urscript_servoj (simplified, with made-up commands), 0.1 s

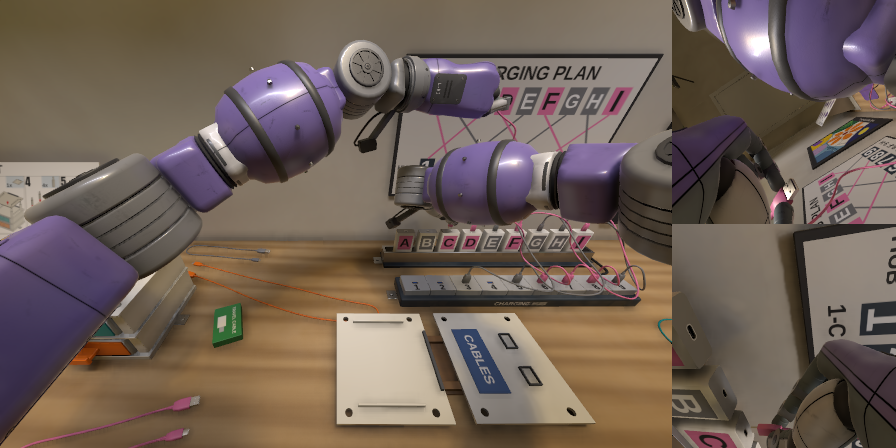R joints 136 24 -123 72 47 -78 51, 705 -285 133, 1 -75 -66, 99 -8 11, 0, tips 15 37 124, 17 53 126, 6 45 62, -10 44 56. L joints 124 5 -67 67 114 -28 -117, 639 -228 400, 79 -61 -5, 61 79 0, 4, tips 17 -33 106, 18 -60 107, 6 -45 63, -10 -43 57. Torso joints 341. Base. Head 0 33. Camera 200 0 441, 84 0 -54, 0 -100 0
right: servoj([2.3725, 0.4162, -2.1522, 1.2539, 0.8192, -1.3531, 0.8914])
right: rq_move(255)
right: set_thumb([0.015, 0.037, 0.124])
right: set_index([0.017, 0.053, 0.126])
right: set_middle([0.006, 0.045, 0.062])
right: set_ring([-0.010, 0.044, 0.056])
left: servoj([2.1632, 0.0923, -1.1752, 1.1743, 1.9876, -0.4835, -2.0501])
left: rq_move(244)
left: set_thumb([0.017, -0.033, 0.106])
left: set_index([0.018, -0.060, 0.107])
left: set_middle([0.006, -0.045, 0.063])
left: set_ring([-0.010, -0.043, 0.057])
set_torso([0.341])
set_base([0.000, 0.000, 0.0000])
set_head([-0.0012, 0.5713])

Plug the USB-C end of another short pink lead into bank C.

right: servoj([2.3726, 0.4209, -2.1534, 1.2608, 0.8165, -1.3538, 0.8949])
right: set_thumb([0.017, 0.049, 0.120])
right: set_index([0.018, 0.042, 0.122])
left: rq_move(255)
left: set_thumb([0.017, -0.038, 0.104])
left: set_index([0.018, -0.056, 0.105])
